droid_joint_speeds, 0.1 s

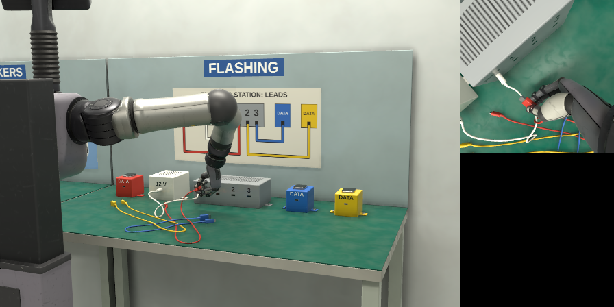R joints 115 70 45 102 114 50 -73, 478 -215 77, 11 86 -50, 11 -51 -85, 2, tips 13 32 104, 20 47 105, 6 47 105, -8 32 49. Torso joints 757. Base. Camera -1085 -951 452, 92 37 -15, 37 -93 -2

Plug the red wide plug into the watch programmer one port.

[-0.49, 0.08, 0.19, -0.47, 1.00, 0.06, -0.72, 1.00, 0.000, 0.000, 0.000, 0.000, 0.000, 0.000, 0.000, 0.000, 0.000, 0.000, 0.000, 0.000, 0.000, 0.000, 0.000, 0.00]
